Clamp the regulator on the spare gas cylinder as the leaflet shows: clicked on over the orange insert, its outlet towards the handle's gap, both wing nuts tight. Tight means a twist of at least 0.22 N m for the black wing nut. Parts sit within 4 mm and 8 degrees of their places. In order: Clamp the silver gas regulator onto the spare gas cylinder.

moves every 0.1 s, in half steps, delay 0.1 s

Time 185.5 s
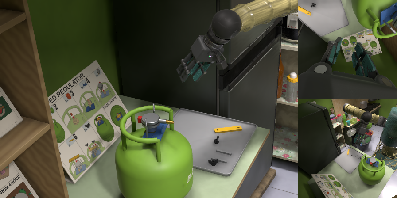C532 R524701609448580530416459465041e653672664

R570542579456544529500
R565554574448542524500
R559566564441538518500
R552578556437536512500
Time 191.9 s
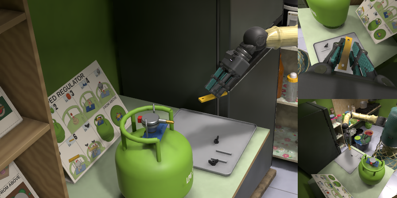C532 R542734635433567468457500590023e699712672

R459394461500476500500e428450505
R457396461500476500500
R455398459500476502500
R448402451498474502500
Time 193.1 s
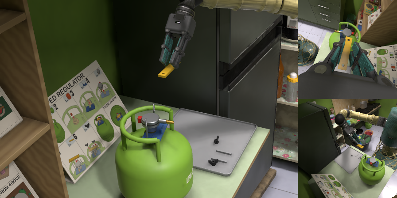C532 R502686599466568435412500547023e635680664

R425534433500480502500
R438534442500484502500
R453532455500488500500
R474526476500492500500
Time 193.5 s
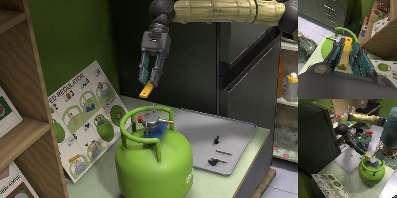C532 R486694584476567430405500532023e613682657

R489520491
hold
hold
R500498498
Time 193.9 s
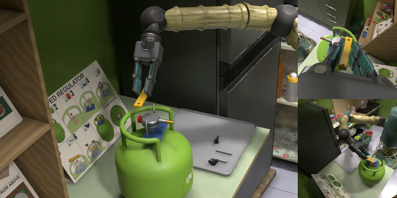C532 R482699581479567429404500529023e608684655

hold
hold
hold
R502498500
R502500500
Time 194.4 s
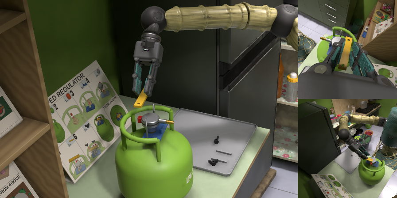C532 R482699580479567429404500529023e608684655

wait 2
R500498500
hold
R504498494
R505498486
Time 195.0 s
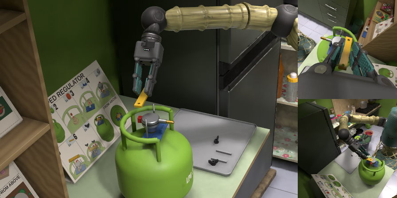C532 R482699581479567429404500529023e608684655

R510498469
R517498453
R518498449
R517500453
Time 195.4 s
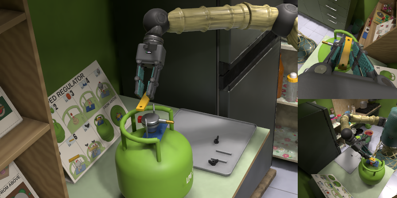C532 R484699574479567429404500529023e608683655

R512504467
R505508482
R504508494
R502504498
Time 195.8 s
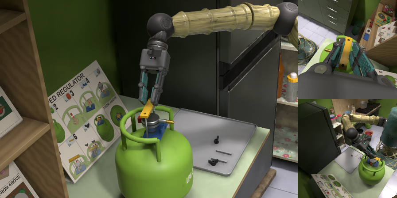C532 R487700567479567429404500529023e609682655

hold
hold
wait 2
R500502500
R500504498
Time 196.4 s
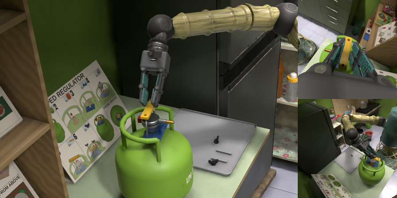C532 R487700567479567429404500529023e609682655

R500506498500498500500
R500506500
R500508500
R500510500
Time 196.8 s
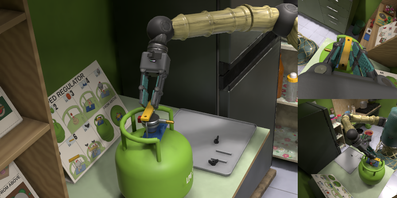C532 R487702567479567429404500528023e608683655

R500510498
R500510498
R500510500
R500510500
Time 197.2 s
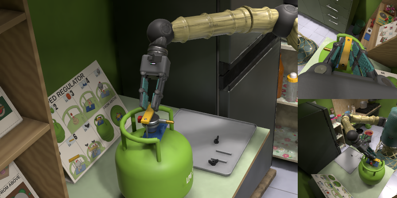C532 R487705567479567429404500528023e608684655

R500510498
R500508498
R502508498
R502510500
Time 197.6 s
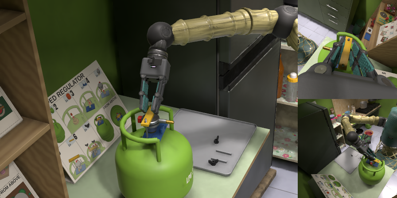C532 R487707567479567429404500528023e608685656

R500508500
R500498500
hold
hold
